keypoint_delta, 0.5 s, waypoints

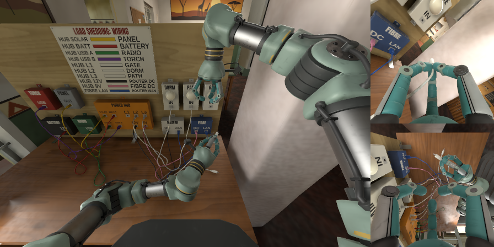R 93 220 458, 0 100 0, -50 0 -86, 26, tips 0 -21 133, 18 10 132, -18 11 133. L 130 385 410, 54 -11 84, 9 -98 -18, 1, tips 0 10 144, 7 -4 143, -7 -4 144. Base. Head 0 36. Camera 607, 0 59 81, 100 0 0

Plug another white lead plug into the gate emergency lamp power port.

R499500500497500496502500504t500500500i500500500m500499499 L538467544434510531433502527t500490494i486507491m514508491
